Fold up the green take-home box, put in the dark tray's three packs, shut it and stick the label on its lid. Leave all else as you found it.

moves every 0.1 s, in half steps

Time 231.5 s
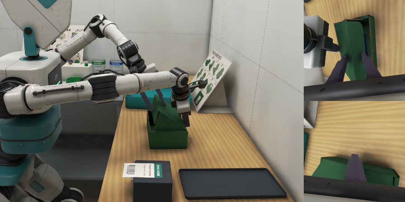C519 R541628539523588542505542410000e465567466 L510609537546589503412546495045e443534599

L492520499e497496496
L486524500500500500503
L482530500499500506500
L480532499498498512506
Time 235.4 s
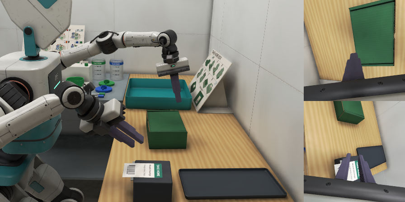C519 R492606454563567539578444471024e386589392 L532605548523597501403523494000e452550586

R442514422478470481500e422582522
R447520428480472483500e434568526
R464540451487480488500e448548525
R481556473493490495500e461532519 L500502500
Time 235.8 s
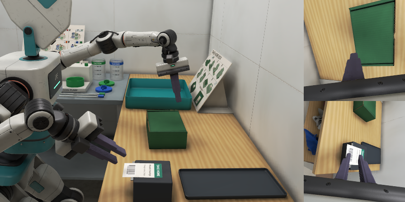C519 R479611437564563543571430497024e371605397 L531605548523597501403523494000e452550586

R493538491e481514510
R498514498
hold
hold
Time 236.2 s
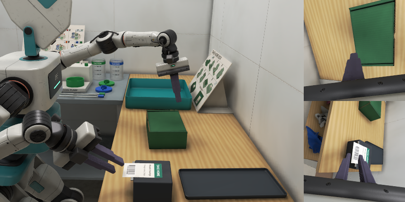C519 R478616436564564543571429499024e368607399 L532605548523597501403523494000e452550586

R513512510
R524524519500498500500
R529530524
R528526520
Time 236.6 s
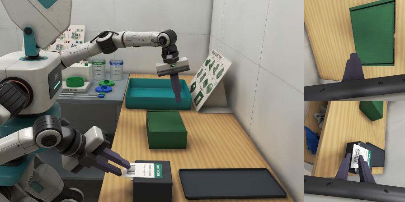C519 R483621440563564544571429500024e371604397 L532605548523597501403523494000e452550586

R522506513
R518486504500500500496
R510480499
R504480499500500500488
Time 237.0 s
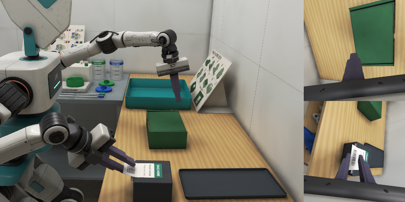C519 R486619441563564544571430500024e375601395 L531605548523597501403523494000e452550586

R502486500e506502499
R502494500500500498496e502508502
R494498501
R492500501
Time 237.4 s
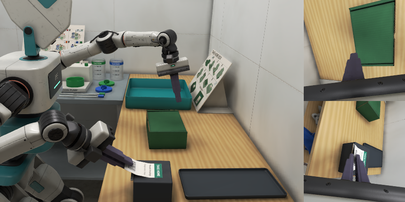C519 R486617441564563544571429500007e375602396 L531605548523597501403523494000e452550586

R494502499
hold
hold
R500500500500500500495
R500500500500500500493
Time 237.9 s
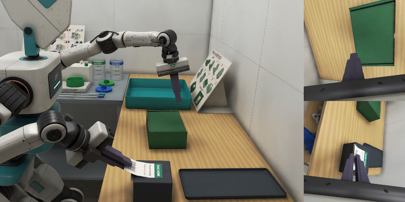C519 R485618441564563544570429500007e374602396 L532605548523597501403523494000e452550586

hold
hold
hold
hold
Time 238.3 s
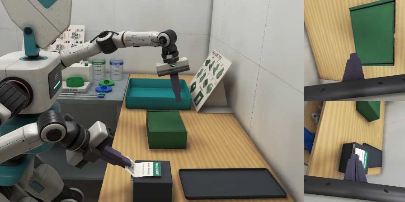C519 R485617441564563544570429500000e374602396 L532605548523597501403523494000e452550586

hold
hold
R500500500
R508484501
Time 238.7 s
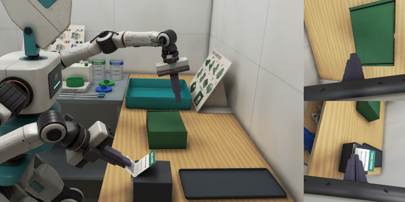C519 R485617441564563544570429500000e374602396 L531605548523597501403523494000e452550586

R516464500
R518454500
R516454500
R512454500
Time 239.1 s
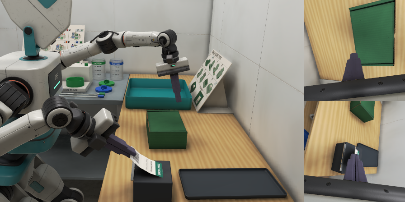C519 R489607441564563544571429500000e380597394 L532605548523597501403523494000e452550586

R508452499e529484496
R502452500
R500456500
R500474500
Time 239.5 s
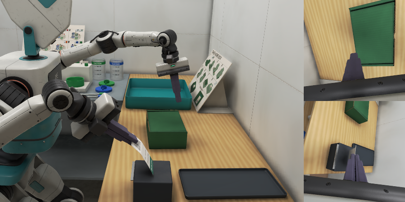C519 R490598441564563544571429500000e385593393 L531605548523597501403523494000e452550586

R500490500
hold
hold
R514500544500498500500
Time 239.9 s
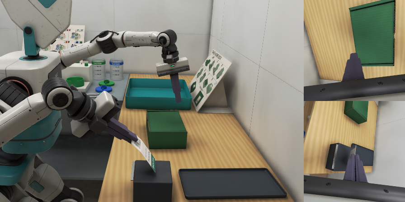C519 R490597442564563544570429500000e385593392 L531605548523597501403523494000e452550586

R529500589500498502500
R534502607
R532502605500498502500
R533500603
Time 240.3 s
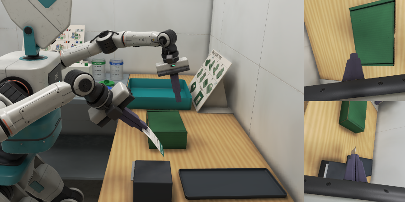C519 R497597465562565545572431502000e397580392 L531605548523597501403523494000e452550586

R534500605502498500500
R532500607502498500500e579426529
R532500605
R535498603500498500500
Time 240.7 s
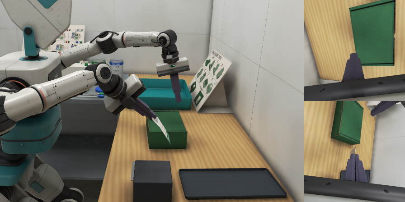C519 R504597488560565546572431503000e414564398 L532605548523597501403523494000e452550586

R534500605502498502500
R535500603502498502500e580440567
R533498603
R534498605500498500500
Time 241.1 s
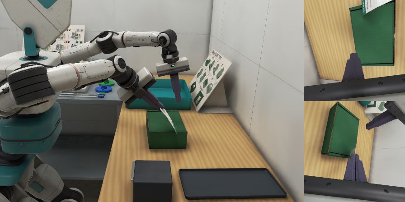C519 R511597508559566546574432503000e432551412 L532605548523597501403523494000e452550586

R535500603
R531502597502498500500e558474582
R527506586
R517520555
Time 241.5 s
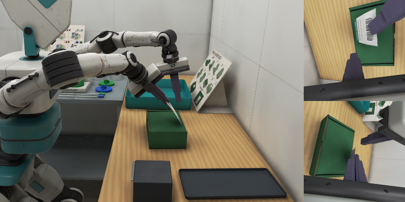C519 R518599531557567547574433504000e446545430 L531605548523597501403523494000e452550586

R505532521 L501504496
R490534501501500496500 L499518474
R476530497501500492500 L498534453
R470532496501500490500 L497544443
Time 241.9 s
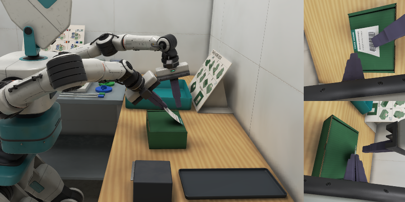C519 R516605532559565547572431504000e448547431 L531609543523597501403523494000e453552582

R472532496501500490500 L499544445
R476534499499500492500 L500542458
R478536499499500492500e507522495 L500538472500500500500
R480538499501500490500e509526495 L500536488
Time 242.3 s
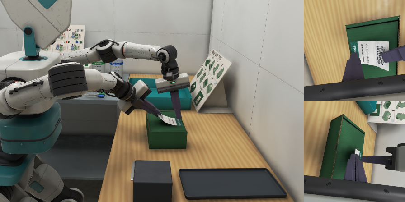C519 R510613531564561548567426504000e449552429 L531618533523597501403523494000e454558575

R484536500501500492500e511530493 L501532496
R490522501 L500520500
hold
L500508500
hold
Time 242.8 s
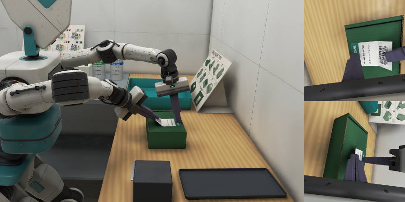C519 R508618531566558548564423503000e450556429 L531622533523597501403523494000e454559576

hold
R498498500
R498496500500498500512
hold
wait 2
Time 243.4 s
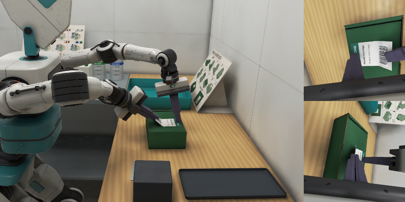C519 R508618531566557548564423504000e450556428 L531622533523597501403523494000e454559575

hold
hold
R498496500
hold
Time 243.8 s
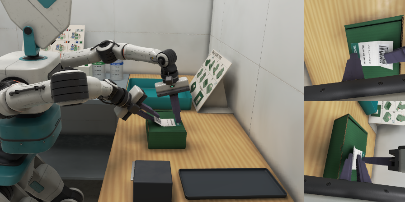C519 R507617531566557548564423504012e450556428 L531622533523597501403523494000e454559575

R498500500500500502500
R480498499499500504500
R458496498499500508488
R448500497498500512500e488480496
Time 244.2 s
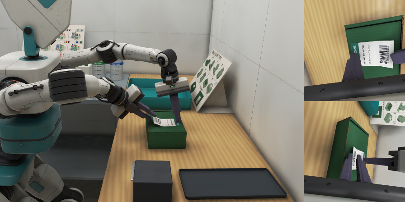C519 R504617531565559548565424504012e449555427 L531622533523597501403523494000e454559575

R450512499500500516500e492484503
R463536507500500512500e507504509
R480554511
R503550510
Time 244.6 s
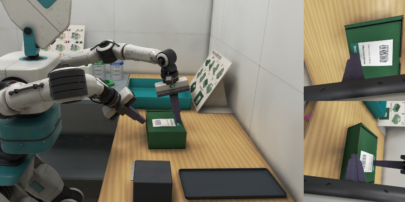C519 R494623532560564548572430504000e450555429 L531622533523597501403523494000e454559575

R518534504 L498508500500500502500
R516516502 L482508500499500506500
L462510497499500510500
L450512495500500512500e495480526
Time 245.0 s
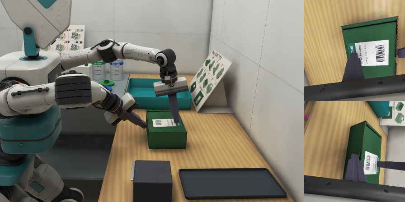C519 R496627533560564548572430504000e452559430 L528622533520598501402520493000e454558578

R506504499 L448512495500500512500
L446512495500500512500
L446512495498502512500
L444512495498502512500
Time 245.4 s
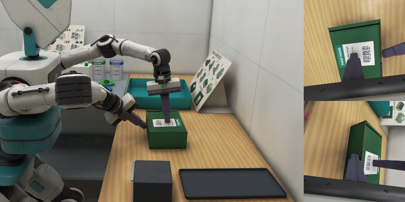C519 R496627533560564548572430504000e452559430 L519622532515599501401515493000e454554583

L444512495500500512500
L444510495500500512500
L448510495498500512500
L466510497
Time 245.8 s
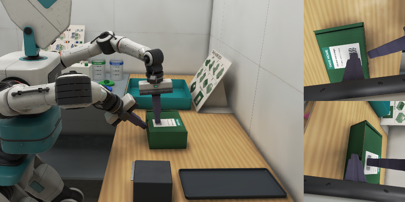C519 R496628533559565548572431504000e452559430 L508623531509600500401509493000e453551587

hold
L490508499
hold
R500496502 L492502499
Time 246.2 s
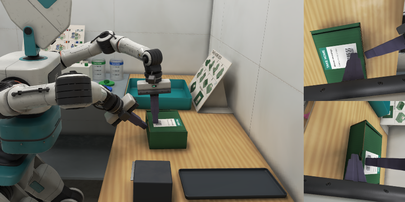C519 R496628532559565548572431504000e452559430 L507623531507600500401507493000e453551588

R484480500500500502500 L496478503
R468458496499500506500 L501446510499502504540
R477450479499500510500 L502428529500500502540
R497448463499500510500e454456466 L500430544500500500540
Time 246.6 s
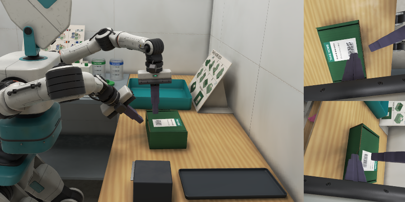C519 R492619529556568547575434504000e448553427 L507611536506600500400506493010e451548589

R517446450498500512500 L500434561500500500540
R528444441498500514500 L499436568500500500540
R533444436500500514500 L498438572500500500530
R531446436500500514540 L499442566
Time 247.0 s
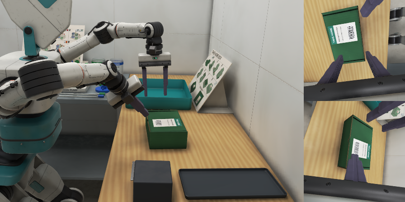C519 R498607516549573547581442504000e436548417 L507597551506600500400506494070e447541599

R527452435498500514540 L499464540e486482514
R523456434498500514540
R523458432498500514540 L500500500
R523462436498500514540
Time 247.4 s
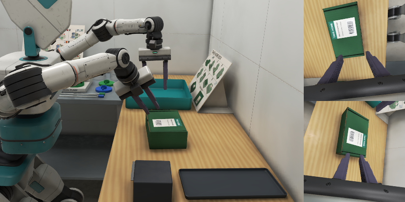C519 R504596502541578547587451505040e431551411 L506594554506600500400506494070e445539601

R513478461499500508540
hold
hold
R500502500
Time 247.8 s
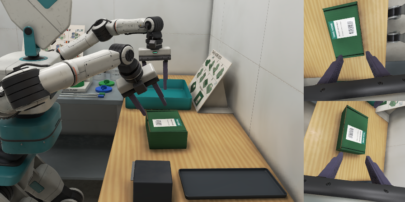C519 R505595498540579547588453505070e430552410 L506594554506600500400506494070e445539601

hold
hold
hold
hold
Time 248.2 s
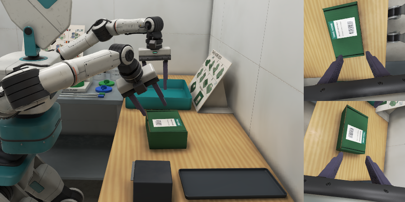C519 R505595498540579546588453505070e430552410 L506594554506600500400506494070e445539601

hold
hold
hold
hold
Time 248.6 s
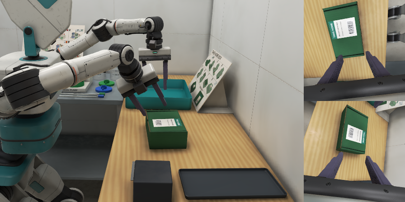C519 R505595498540579546588453505070e430552410 L506594554506600500400506494070e445539601

done
